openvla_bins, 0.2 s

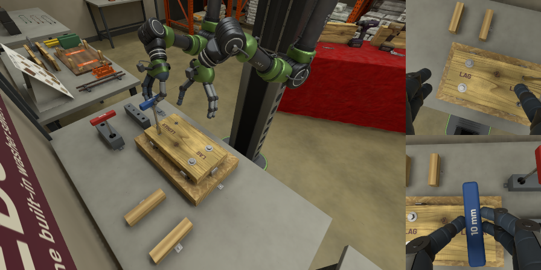R -196 -138 707, -31 86 41, -77 -48 43, 17, tips 0 -17 145, 12 17 146, -12 17 147. L -27 -95 619, -19 89 41, -83 -37 42, 116, tips 0 68 146, 12 -66 147, -12 -66 147. Base. Camera 1525, 2 -68 -73

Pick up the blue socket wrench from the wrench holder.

128 129 129 128 128 128 5 128 128 128 128 128 128 128 127 127 128 128 128 128 128 128 235 128 128 128 128 128 128 128 128 128 128 128 128
